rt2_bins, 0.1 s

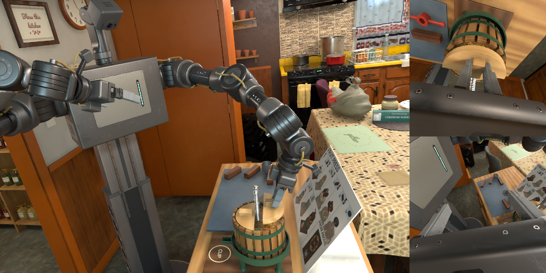R 368 -80 1398, -42 78 -46, 86 50 7, 110. L 627 244 1021, -25 -23 -94, 66 -75 0, 21. Base. Camera 1137 -316 1546, -78 51 -35, 58 80 -14

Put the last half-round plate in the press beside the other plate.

0 128 128 128 128 128 128 0 127 127 127 128 128 129 254 128 128 128
